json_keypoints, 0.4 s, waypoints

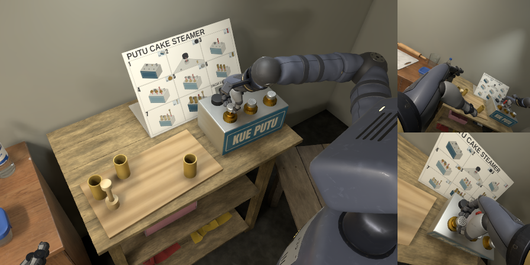R 472 -331 175, 0 0 -100, 91 -42 0, 23, tips 15 26 124, 24 63 126, 7 66 125, -10 43 56, -22 42 51. L 349 292 401, 22 -92 -32, -97 -18 -16, 96, tips 15 12 123, 21 -106 124, 4 -106 125, -13 -107 122, -28 -104 102. Camera 133 315 859, 38 -54 -75, -80 -59 2
{"right": {"points": [472.1, -330.3, 295.3, 452.2, -321.7, 175.4, 491.2, -339.6, 175.3], "thumb": [14.9, 26.5, 124.1], "index": [24.0, 63.2, 125.5], "middle": [6.6, 65.8, 125.0], "ring": [-10.0, 43.1, 55.8], "little": [-21.8, 41.9, 50.6]}, "left": {"points": [322.6, 402.3, 439.2, 293.1, 281.3, 391.7, 405.8, 302.4, 409.7], "thumb": [15.0, 12.0, 123.1], "index": [21.1, -105.7, 124.2], "middle": [4.0, -106.2, 125.3], "ring": [-12.6, -106.9, 121.5], "little": [-28.2, -104.4, 102.2]}}

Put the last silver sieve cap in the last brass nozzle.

{"right": {"points": [471.9, -329.3, 284.8, 458.7, -323.7, 164.8, 484.4, -335.6, 164.8], "thumb": [16.8, 45.8, 118.6], "index": [22.1, 52.2, 122.2], "middle": [6.3, 57.7, 122.1], "ring": [-10.3, 42.5, 56.0], "little": [-21.3, 41.5, 50.9]}, "left": {"points": [322.5, 402.3, 439.2, 293.2, 281.2, 391.7, 405.8, 302.5, 409.7]}}
